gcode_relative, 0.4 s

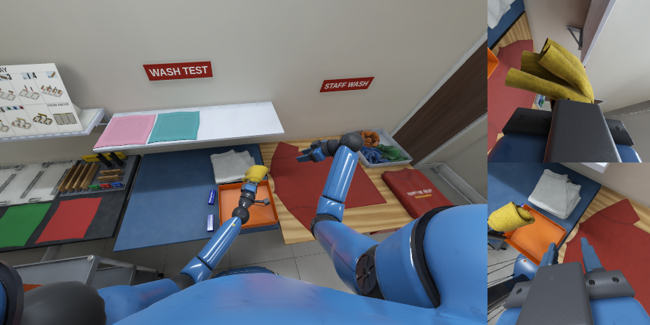R 579 -342 1166, 44 43 -79, 70 -71 0, 46. L 549 -125 1081, 89 -46 -2, 2 -1 100, 7. Base. Head -6 52. Camera 105 -8 1761, 61 -7 -79, -11 -99 0

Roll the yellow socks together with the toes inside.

T2 G91 G1 X0.4 Y3.3 Z-22.8 A14.2 B-6.5 C-1.5 S0.0
